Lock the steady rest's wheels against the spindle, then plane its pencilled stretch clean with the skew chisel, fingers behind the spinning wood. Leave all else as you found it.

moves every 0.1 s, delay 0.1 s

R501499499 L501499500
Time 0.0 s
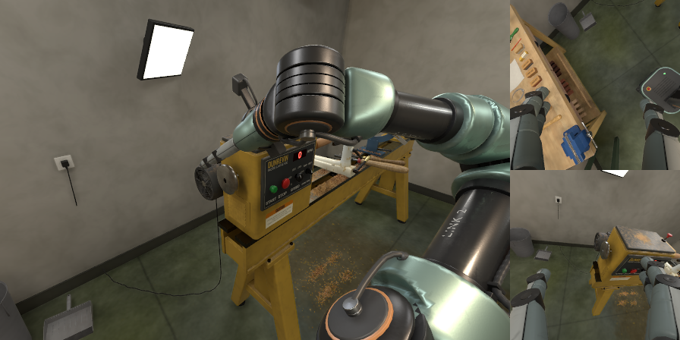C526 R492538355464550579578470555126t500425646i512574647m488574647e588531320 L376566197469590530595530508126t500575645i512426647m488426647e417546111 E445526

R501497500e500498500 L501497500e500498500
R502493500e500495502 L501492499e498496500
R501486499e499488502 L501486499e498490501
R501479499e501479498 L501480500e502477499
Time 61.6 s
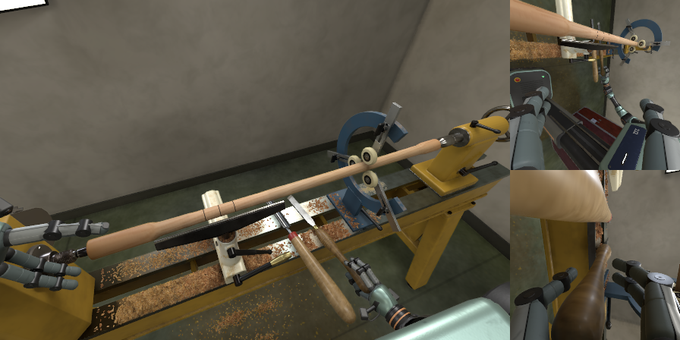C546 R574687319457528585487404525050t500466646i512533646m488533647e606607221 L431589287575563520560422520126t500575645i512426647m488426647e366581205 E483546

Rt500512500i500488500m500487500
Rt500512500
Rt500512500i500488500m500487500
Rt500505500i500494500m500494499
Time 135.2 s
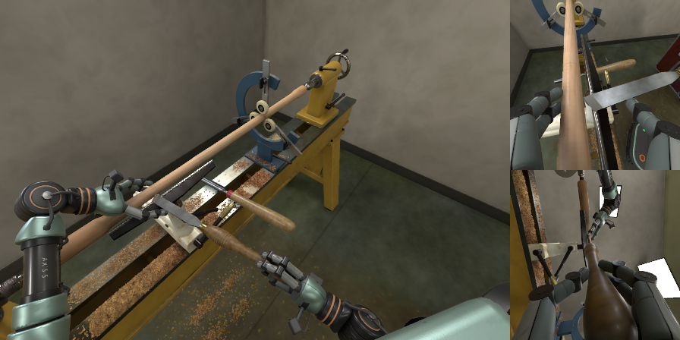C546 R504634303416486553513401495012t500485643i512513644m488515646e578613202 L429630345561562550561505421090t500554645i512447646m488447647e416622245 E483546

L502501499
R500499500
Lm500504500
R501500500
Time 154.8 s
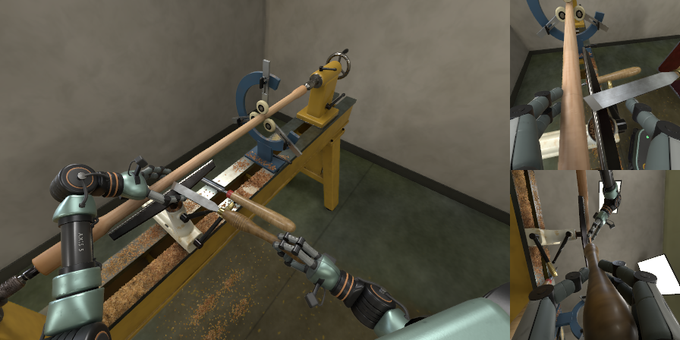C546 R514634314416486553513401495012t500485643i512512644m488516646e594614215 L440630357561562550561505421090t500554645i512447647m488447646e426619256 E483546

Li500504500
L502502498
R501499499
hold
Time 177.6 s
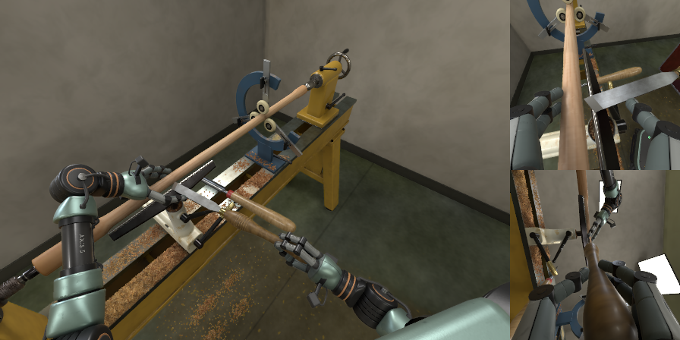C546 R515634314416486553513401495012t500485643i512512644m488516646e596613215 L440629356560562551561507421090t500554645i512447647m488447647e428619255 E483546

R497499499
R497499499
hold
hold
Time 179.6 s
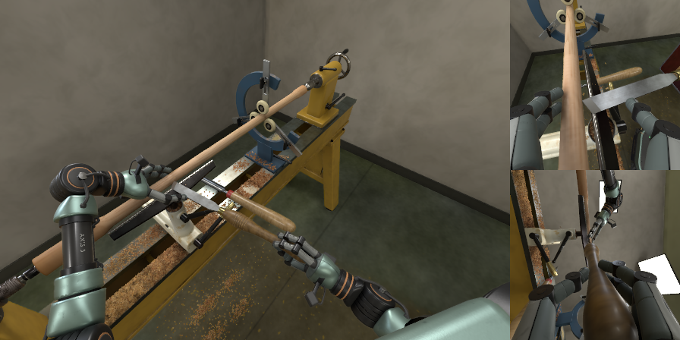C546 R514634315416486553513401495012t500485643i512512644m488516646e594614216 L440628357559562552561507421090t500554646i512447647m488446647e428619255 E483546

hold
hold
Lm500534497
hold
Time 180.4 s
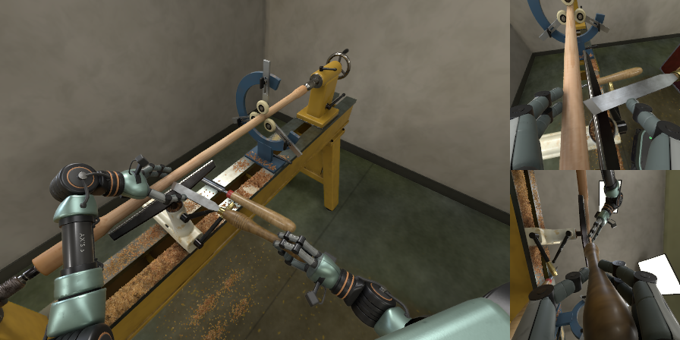C546 R514634315416487553513401495012t500485643i512512644m488516646e595614216 L440628357559562552561508421090t500555645i512447647m488448646e428619255 E483546

R503499497
L506508495496501497500
Lm500532498
hold
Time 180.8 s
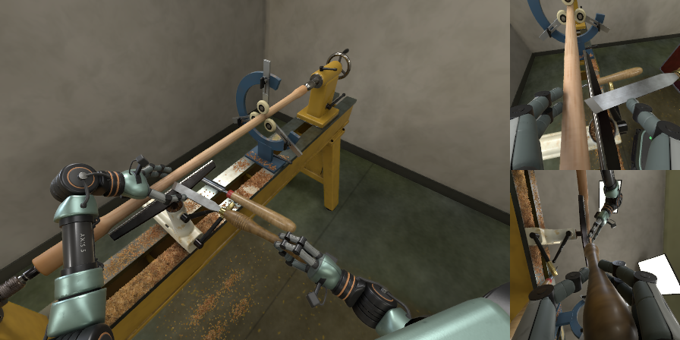C546 R515634314416487553513401495012t500485643i512512644m488516646e596614215 L441628357560562552561508421090t500555645i512447647m488448646e428619255 E483546

hold
hold
Lm500531499
R503499498
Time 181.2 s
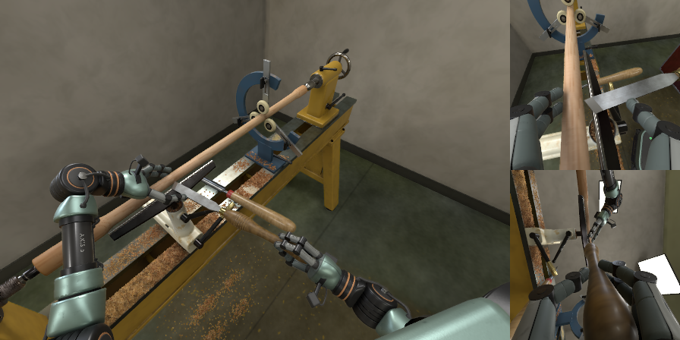C546 R515634314416486553513401495012t500485643i512512644m488516646e596613216 L440628357560561552561508421090t500554645i512447647m488448646e428619255 E483546

hold
hold
hold
hold
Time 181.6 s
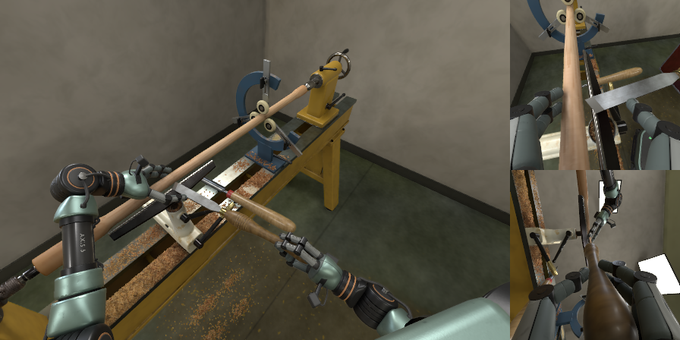C546 R515634314416486553513401495012t500485643i512512644m488516646e596613215 L440628357560562551561507421090t500554645i512447647m488447646e428619255 E483546

R499499499
R496499500 Lm500531499
hold
hold
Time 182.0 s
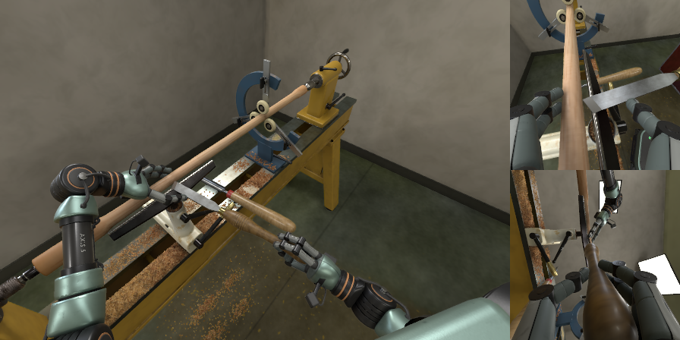C546 R514634314416486553513401495012t500485643i512512644m488516646e595614215 L440629357560562551561507421090t500554645i512447647m488447646e428619255 E483546

hold
L506506496
hold
hold
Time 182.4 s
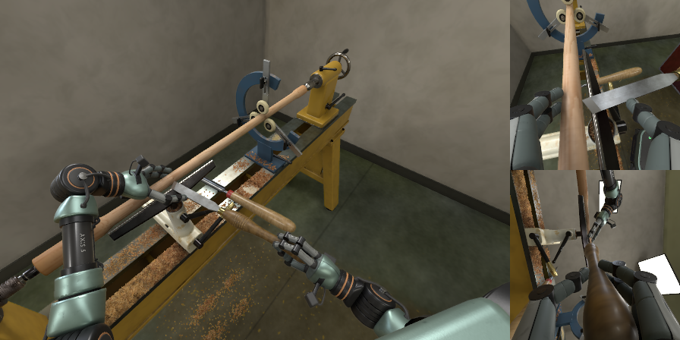C546 R514634314416486553513401495012t500485643i512512644m488516646e594614215 L440629357560562551561507421090t500554645i512447647m488447647e428619255 E483546

hold
Lt500499501
hold
Li500501500
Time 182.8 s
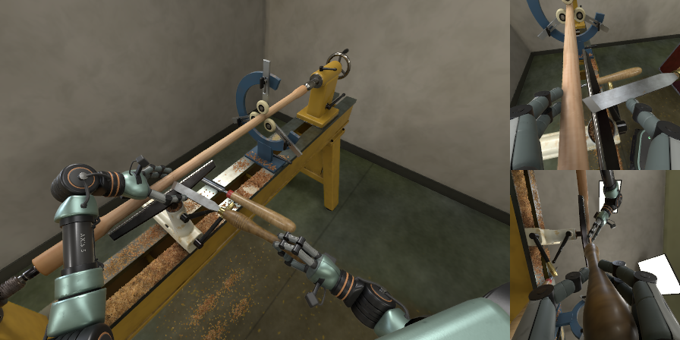C546 R514634314416486553513401495012t500485643i512512644m488516646e594614215 L440629357560562551561507421090t500554645i512447647m488447647e428619255 E483546

Lm500532498
hold
hold
hold
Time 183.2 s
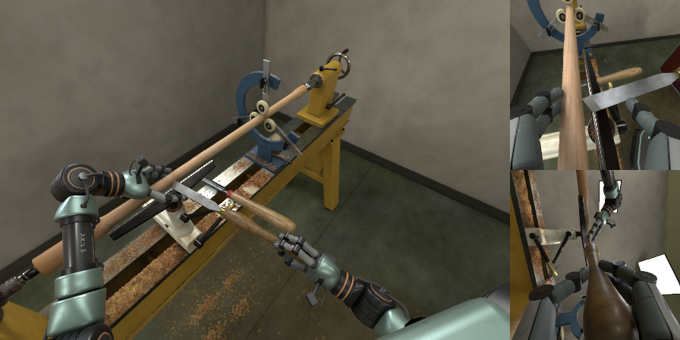C546 R514634314416486553513401495012t500485643i512512644m488516646e594614215 L440629357560562551561507421090t500554646i512447647m488447647e428619255 E483546

R501499500
hold
Lt500500499
L507504496
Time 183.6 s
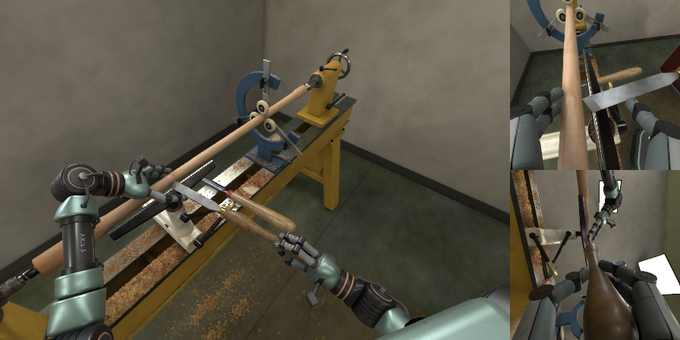C546 R514634314416486553513401495012t500485643i512512644m488516646e595614215 L440629357560562551561507421090t500554646i512447647m488447647e428619255 E483546

hold
hold
hold
hold
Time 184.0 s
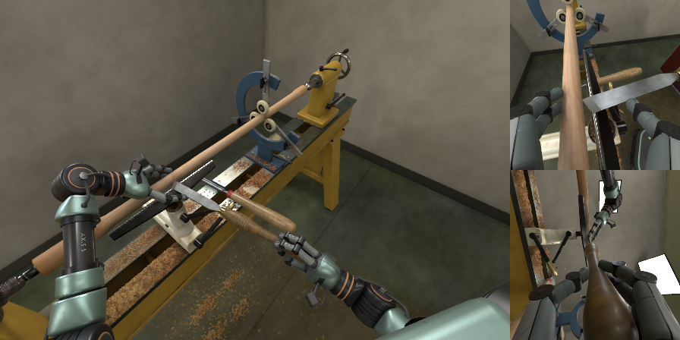C546 R514634314416486553513401495012t500485643i512512644m488516646e595614215 L441629357560562551561507421090t500554645i512447647m488447646e428619255 E483546

hold
hold
Lt500500501
hold
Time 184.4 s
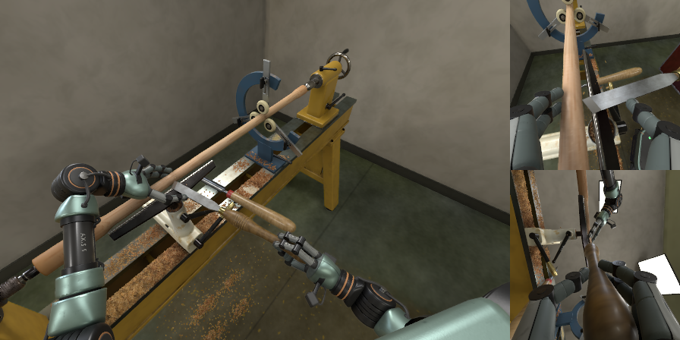C546 R514634314416486553513401495012t500485643i512512644m488516646e595614215 L441629357560562551561507421090t500554645i512447647m488447646e428619255 E483546

hold
hold
R501499500
hold
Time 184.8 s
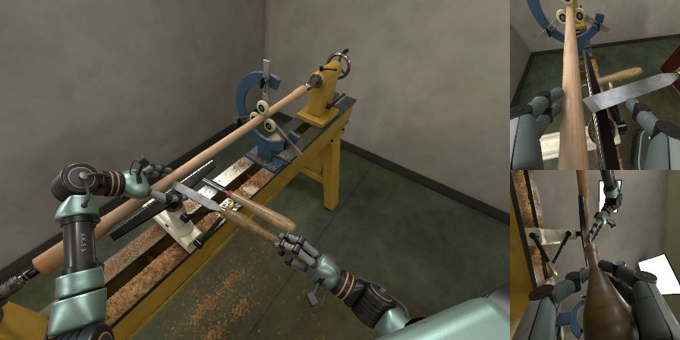C546 R514634314416486553513401495012t500485643i512512644m488516646e595614215 L441629357560562551561507421090t500554646i512447647m488447646e428619255 E483546

hold
hold
hold
Lt500500499
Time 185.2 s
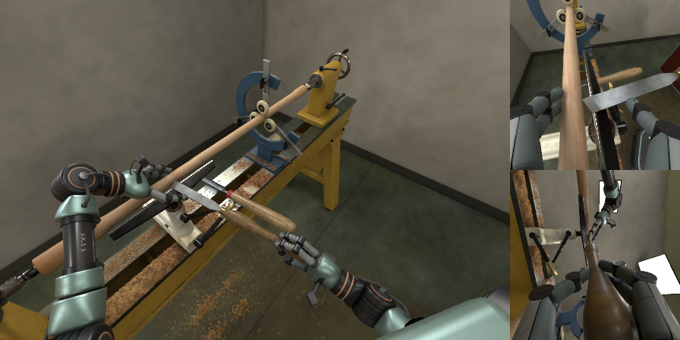C546 R515634315416486553513401495012t500485643i512512644m488516646e595614216 L441629357560562551561507421090t500554646i512447647m488447646e428619255 E483546

hold
L507505496
hold
hold
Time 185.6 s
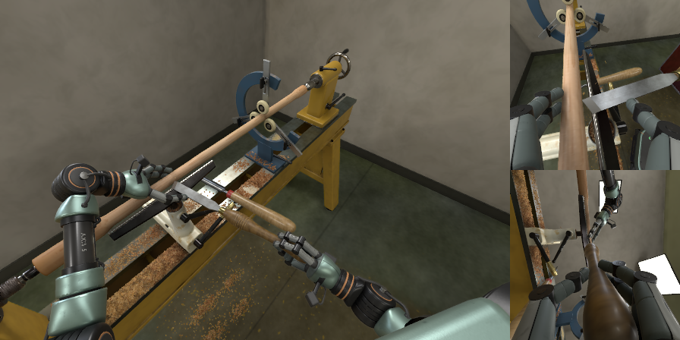C546 R515634315416486553513401495012t500485643i512512644m488516646e595614216 L441629357560562551561507421090t500554645i512447647m488447646e428619255 E483546

Lt500499500
hold
Lt500499501
hold
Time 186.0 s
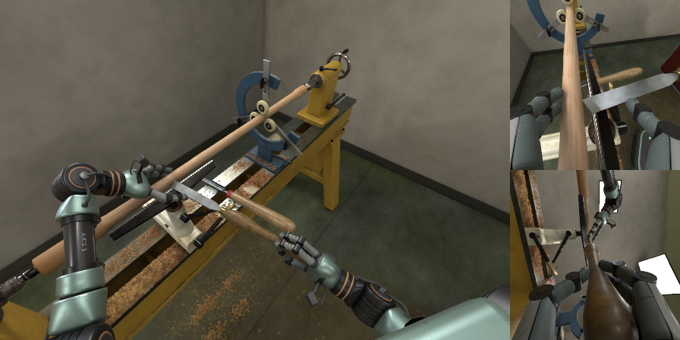C546 R515634315416486553513401495012t500485643i512512644m488516646e595614216 L441629357560562551561507421090t500554645i512447647m488447646e428619255 E483546

hold
hold
R501499500
hold
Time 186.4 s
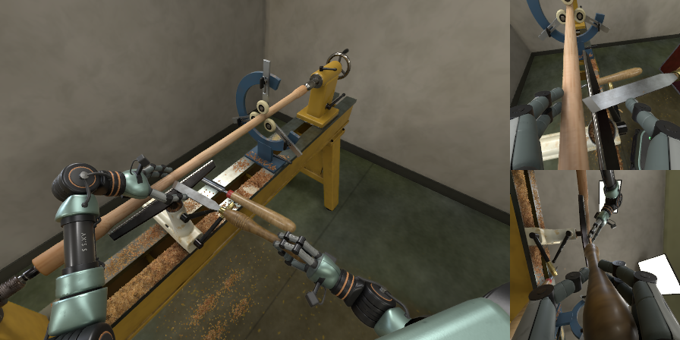C546 R515634315416486553513401495012t500485643i512512644m488516646e595614216 L441629357560562551561507421089t500554646i512447647m488447646e428619256 E483546

hold
hold
hold
hold
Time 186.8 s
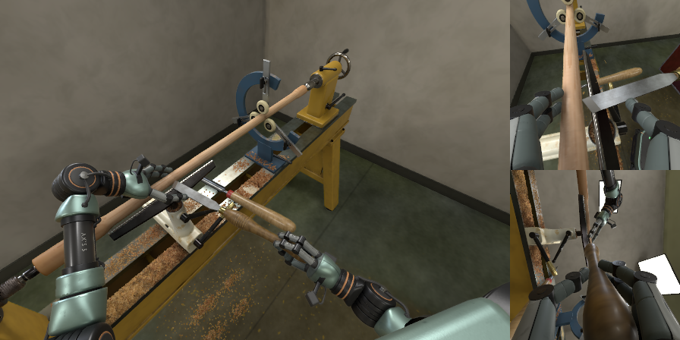C546 R515634315416486553513401495012t500485643i512512644m488516646e595614216 L441629357560562551561507421089t500554646i512447647m488447646e428619255 E483546

Lt500500499
L506506496
hold
hold
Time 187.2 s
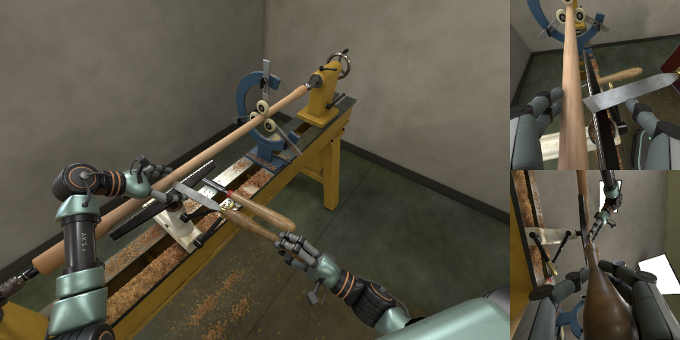C546 R515634315416486553513401495012t500485643i512512644m488516646e595614216 L441629357560562551561507421090t500554645i512447647m488447647e428619256 E483546

R502498498
R504498497 Lt500500501
R503499497 Li500499500
hold
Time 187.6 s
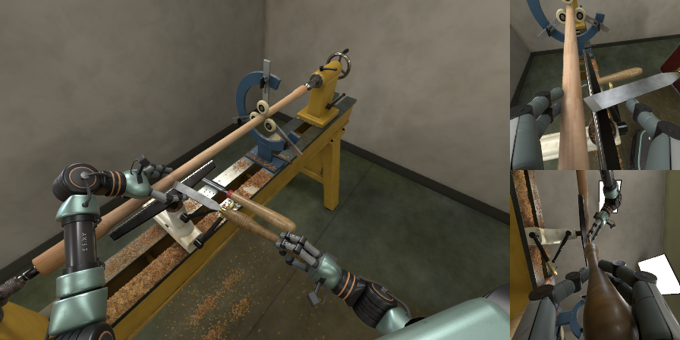C546 R515634314416487553513401495012t500485643i512512644m488516646e596614216 L441629357560562551561506421090t500554645i512447647m488448647e428619255 E483546

L507503495m500530498
R502499498 Li500501500
hold
L505503493m500530498
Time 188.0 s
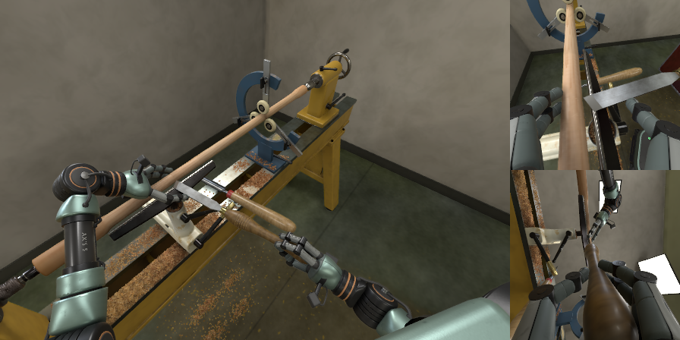C546 R515634314416487553513401495012t500485643i512512644m488516646e596613215 L441629357560562551561506421090t500554646i512446647m488448647e428619255 E483546

R503498498501500501500 L501503489
R503498497501500502500 L498504485m500529498
R503497496502500503500 L496505482
R503496496502500504500 L495505481
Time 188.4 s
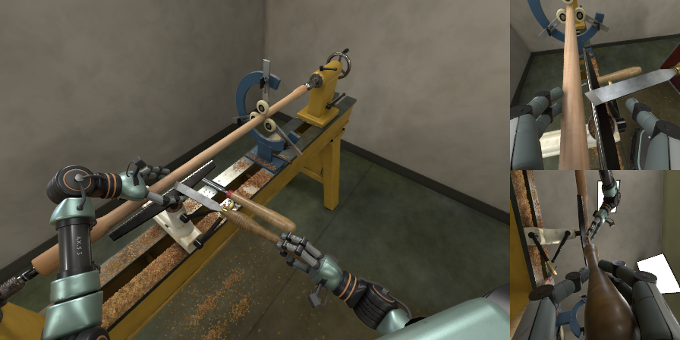C546 R516634314417485553514401494012t500485643i512512644m488516646e596613215 L439629355560562551561507421090t500554646i512447647m488447646e427620253 E483546

R503496496503500504500 L495505482
R502496495 L495504482
R499497492502500503500 L496504482
R495498489 L496504482
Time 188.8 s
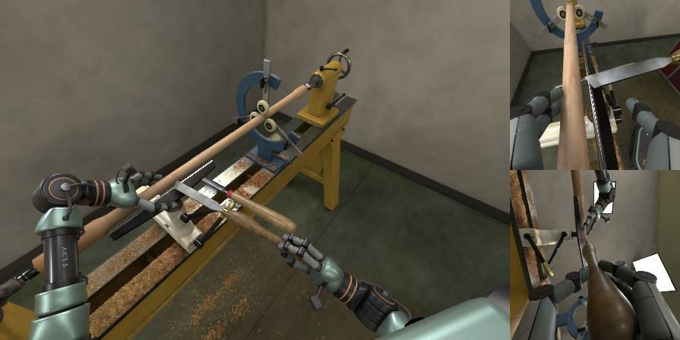C546 R516633312417481553517402492012t500485643i512512644m488516646e596613215 L435629350560562551561507421090t500554646i512447647m488447646e423621249 E483546

R492498487 L495504482
R491498487 L495504482
R491497487 L495504483
R491498487502500503500 L497504485m500530499
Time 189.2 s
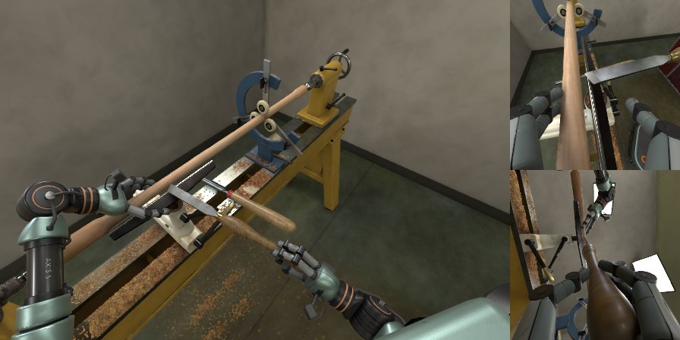C546 R512633308417481553518402492012t500485643i512512644m488516646e591613210 L431629345560562551561507421090t500554646i512447647m488447646e418622244 E483546

R492498486 L500504487
R492499486 L502503490
R492498487
R492499488 L506503495
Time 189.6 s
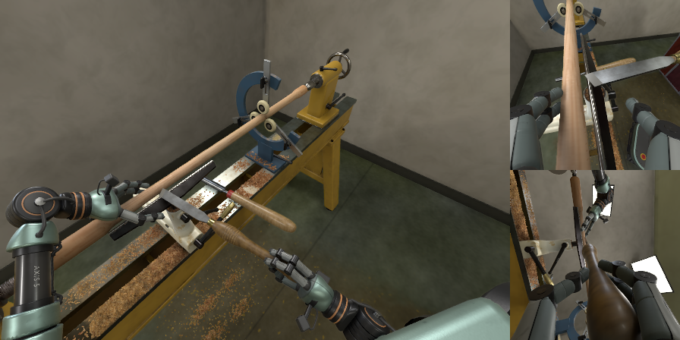C546 R508633303418480553519402491012t500485643i512512644m488516646e584613204 L428629342560562551561506421090t500554646i512446646m488447646e415622241 E483546

R494499489501499501500 L508503496
R496499492
R499499495500500501500 L507503496
R501499497500500501500 L507503496
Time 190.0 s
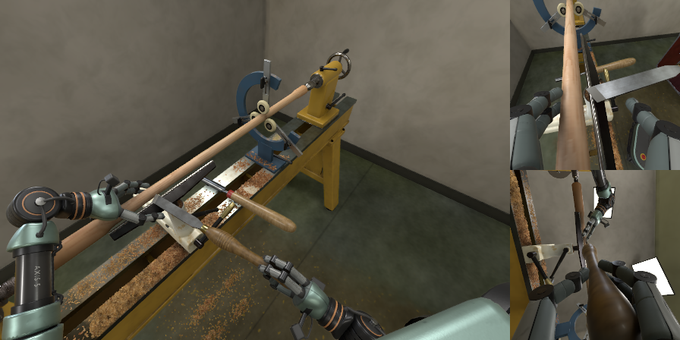C546 R505633300417481552518402492012t500485643i512512644m488516646e579613200 L428629342560562551561506421090t500554646i512446646m488447646e415622241 E483546

R502499498 L508503497
R502499499501500501500 Li500502501
hold
R502499499500500501500
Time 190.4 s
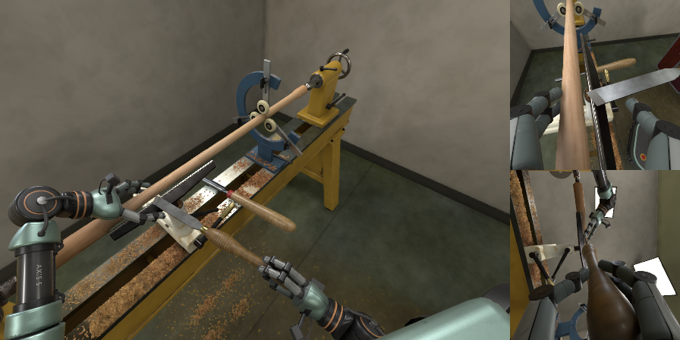C546 R505633299417482553517402493012t500485643i512512644m488516646e578612199 L429630343560562551561506421090t500554646i512446647m488447646e416622242 E483546

R502499498500500500500 Li500503500
R502500498 L507502495
R502500499
R502500500500500500500
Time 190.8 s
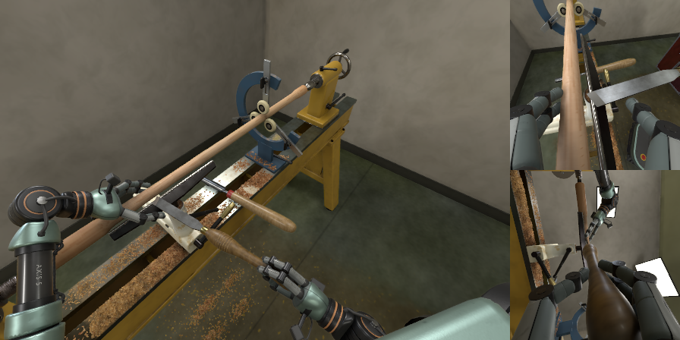C546 R505634299417484553515401494012t500485643i512512644m488516646e578612199 L429629343560562551561506421090t500554646i512447647m488447646e416622242 E483546

Li500502500
R502499499500500500500
R502500498500500500500
hold
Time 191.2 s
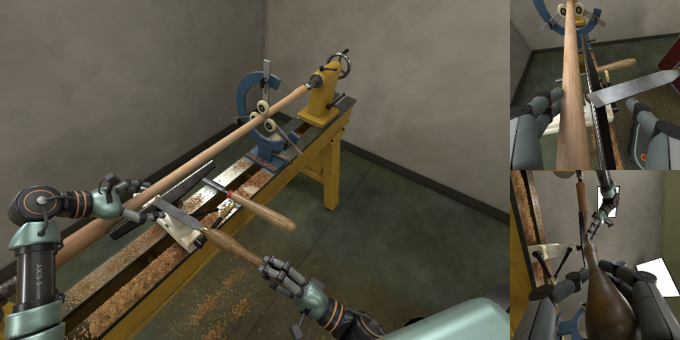C546 R505634300417485553514401494012t500485643i512512644m488516646e578612199 L429629343560562551561507421090t500554646i512448646m488447646e416622242 E483546

R502499499500500500500 Li500501500
R502499499
Li500500501
Lm500531499
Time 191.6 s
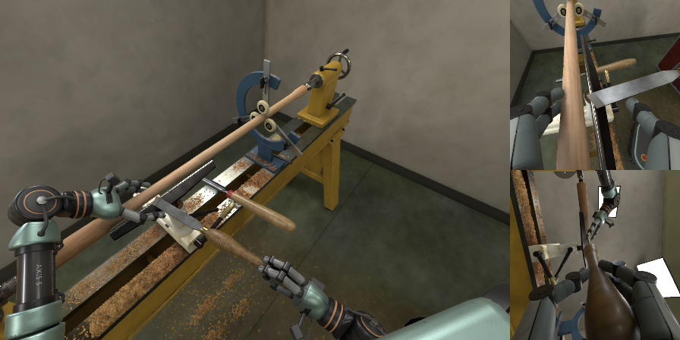C546 R505634300417485553514401494012t500485643i512512644m488516646e579612199 L429629343560562551561507421090t500554646i512448646m488447646e416622242 E483546

R501499500 L507504496
R500499502 L509504498
R500499503 L509504499i500501500
R500499503 L509504498
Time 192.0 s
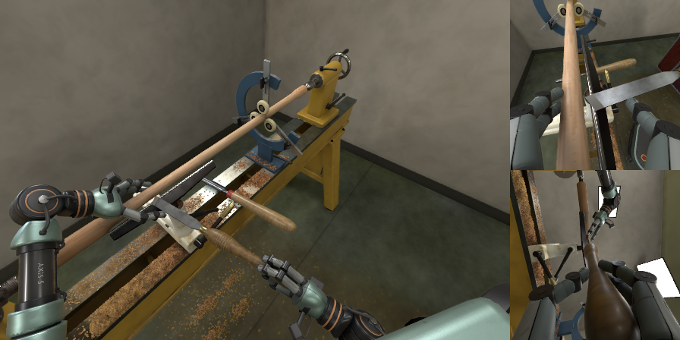C546 R504634301417485553514401494012t500485643i512512644m488516646e578613200 L429629344560562551561507421090t500554646i512447647m488447647e416622243 E483546

R500499502
R500499501
L507504495i500501499
R501498500
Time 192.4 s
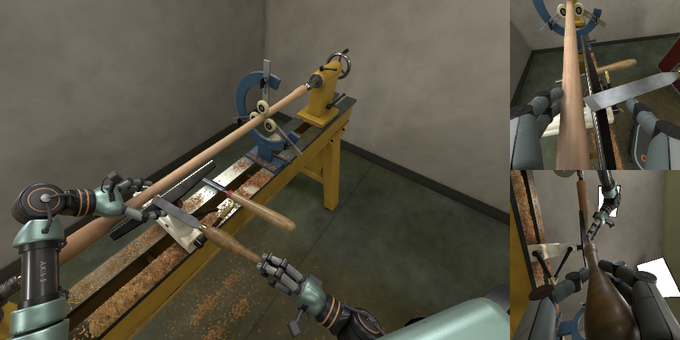C546 R504634301417485553514401495012t500485643i512512644m488516646e577613200 L430629344560562551561507421090t500554646i512447647m488446647e416622243 E483546

L507505496t500500499m500531498
hold
R501499500
L507504496i500500501
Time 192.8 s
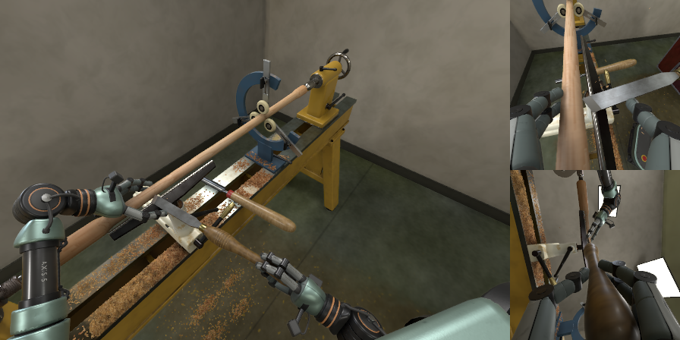C546 R504634302417485553514401495012t500485643i512512644m488516646e577613201 L430629344560562551561507421090t500554645i512447646m488446647e417622243 E483546

R501499500 Lm500532498
hold
Lt500499501
R501498500 L507504496
